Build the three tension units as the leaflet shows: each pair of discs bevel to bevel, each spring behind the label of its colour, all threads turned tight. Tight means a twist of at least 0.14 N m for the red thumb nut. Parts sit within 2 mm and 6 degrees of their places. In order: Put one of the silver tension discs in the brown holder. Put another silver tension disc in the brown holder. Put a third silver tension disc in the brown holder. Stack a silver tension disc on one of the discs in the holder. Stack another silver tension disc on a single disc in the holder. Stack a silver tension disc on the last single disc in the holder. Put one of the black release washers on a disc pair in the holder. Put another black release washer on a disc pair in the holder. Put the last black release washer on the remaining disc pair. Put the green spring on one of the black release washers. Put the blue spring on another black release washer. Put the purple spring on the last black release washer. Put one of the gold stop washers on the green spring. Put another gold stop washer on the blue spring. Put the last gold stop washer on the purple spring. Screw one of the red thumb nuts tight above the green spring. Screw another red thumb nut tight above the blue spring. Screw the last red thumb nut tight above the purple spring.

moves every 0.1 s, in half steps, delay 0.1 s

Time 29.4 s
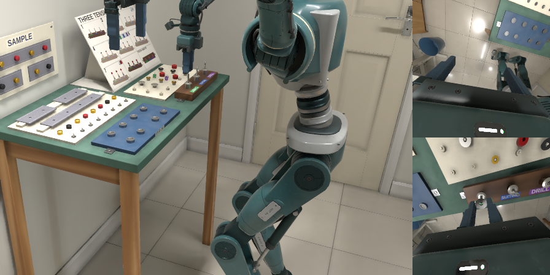C527 R488631635499600500534500594025e531554692 L459569496500600499531501595110e529528472

hold
hold
hold
R500502500
R500504498
R500508498
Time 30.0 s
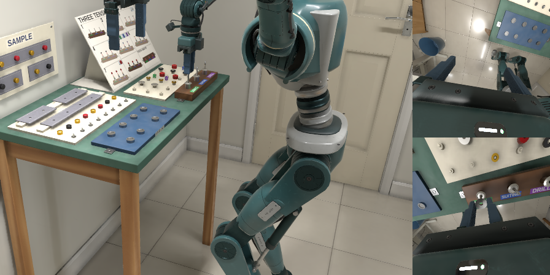C527 R489632634499600500534500594025e531554692 L459569496500600499531501595110e529528472

R500514500
R500526500
R500536500
R502536500
R502528500
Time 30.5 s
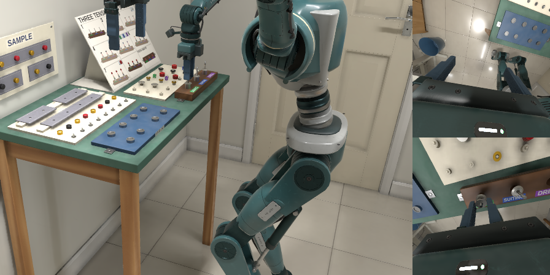C527 R489638634499600500534500594025e529557692 L459569496500600499531501595110e529528472

R502516498
hold
hold
R500500500
hold
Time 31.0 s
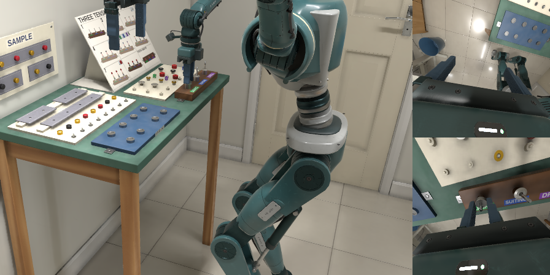C527 R489641634499600500534500594025e529559692 L459569496500600499531501595110e529528472

hold
hold
R500500500500500500511
hold
hold
hold
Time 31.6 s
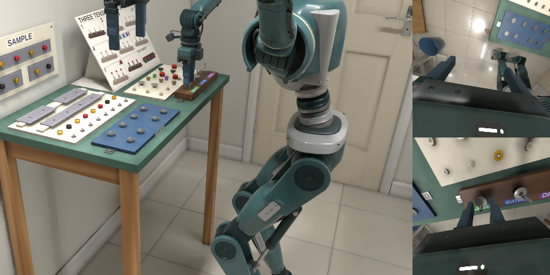C527 R489641634500600500534500594036e528559692 L459569496500600499531501595110e529528472

R500496500
R500486500
R496470502
R485450504
R467450510
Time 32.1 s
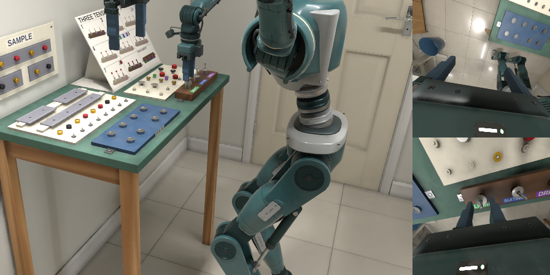C527 R488635635499600500534500594036e530557692 L459569496500600499531501595110e529528472

R438478519
R415510527
R408530528e465524472
R413536527
R421540524
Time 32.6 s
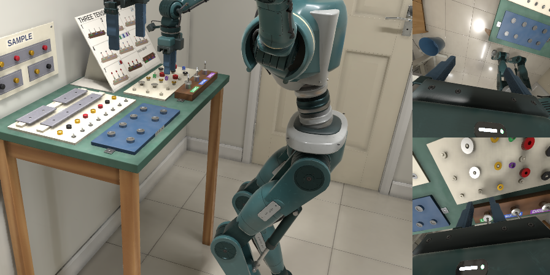C527 R470635640500600500534500594036e525559688 L459569496500600499531501595110e529528472

R436540519
R460536512
R483526506
R496514502
R498504500
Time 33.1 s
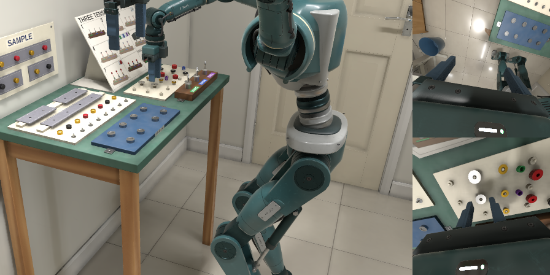C527 R458643644500600500534500594036e519567683 L459569496500600499531501595110e529528472

hold
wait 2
R500510500
R500520498
R500524498
R500520500
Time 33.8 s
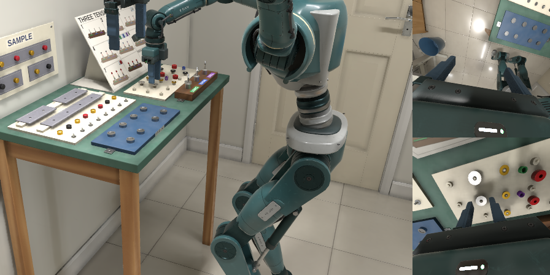C527 R458646644500600500534500594036e518568682 L459569496500600499531501595110e529528472

R500512500500502500500
hold
R498502500
hold
R500500500500500500485
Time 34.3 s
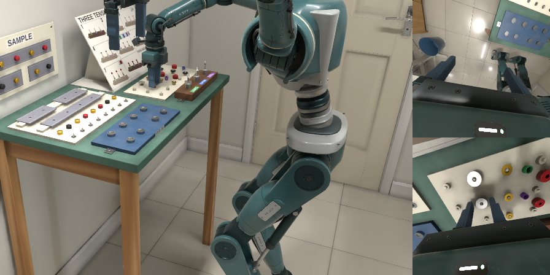C527 R458649644500600500535500594036e518570682 L459569496500600499531501595110e529528472

hold
hold
hold
hold
hold
R500486500
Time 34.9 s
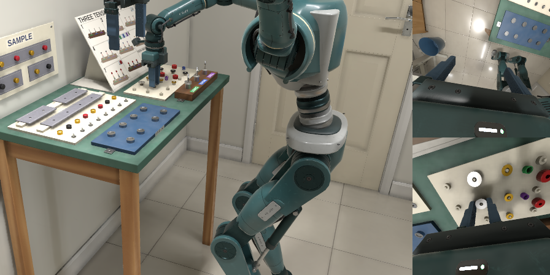C527 R458649644500600500535500594025e518570682 L459569496500600499531501595110e529528472

R504472502
R521452506
R543442511
R568444520
R588458526e562460555
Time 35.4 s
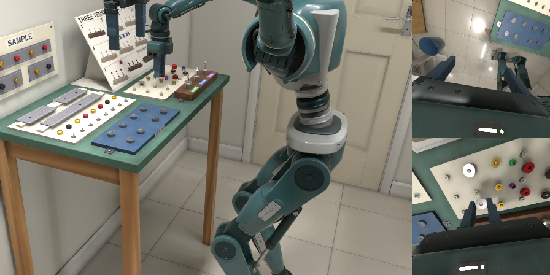C527 R464638645499600501535500594025e522564686 L459569496500600499531501595110e529528472

R598466527
R600470527
R596478527
R588490526
R562504519
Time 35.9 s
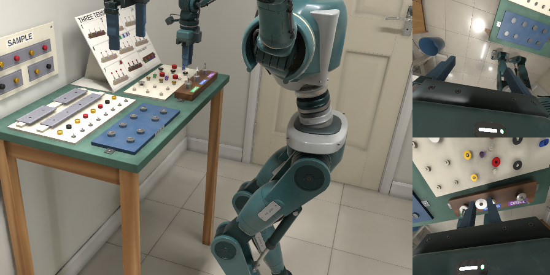C527 R489630652499600500535500594025e540557701 L459569496500600499531501595110e529528472

R537512510
R516510504
R506504501500500498500
hold
hold
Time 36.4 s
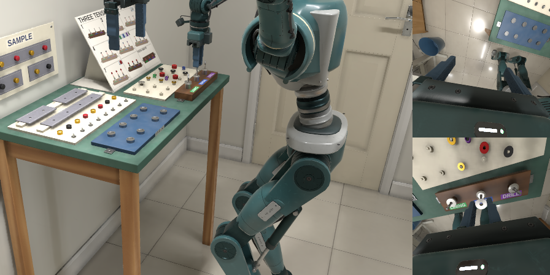C527 R496632654500600500535500594025e547558705 L459569496500600499531501595110e529528472

hold
R498502502
R500504502
R500508500
R500512500
R500524500e492506497
R500536500e490508497
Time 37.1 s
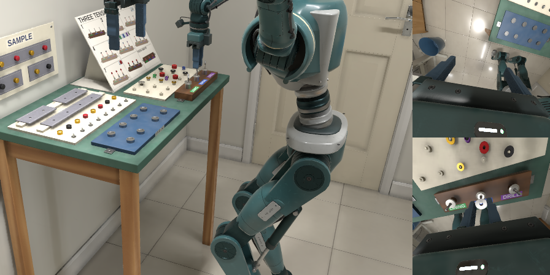C527 R496633654500600500535500594025e547559705 L459569496500600499531501595110e529528472

R502538500
R502530500
R502516500
hold
hold
